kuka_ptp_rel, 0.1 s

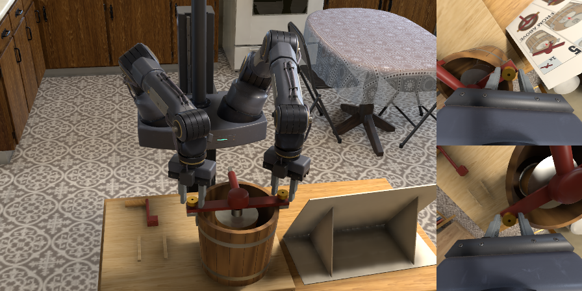R joints -10 63 13 42 -31 83 -131, 646 -87 241, 0 0 -100, 44 90 0, 38. L joints -14 59 -15 46 -7 79 147, 644 153 242, -1 0 -100, 65 76 -1, 38. Torso joints 590. Base. Camera 1669 -175 1045, -84 13 -53, 14 99 2

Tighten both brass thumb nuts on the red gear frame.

R: PTP_REL {A1 0.11, A2 -0.05, A3 0.28, A4 0.24, A5 -0.26, A6 -0.14, A7 -2.59}
R: GRIP(0.3)
L: PTP_REL {A1 -0.04, A2 -0.18, A3 -0.24, A4 0.30, A5 0.50, A6 -0.10, A7 2.10}
L: GRIP(0.3)
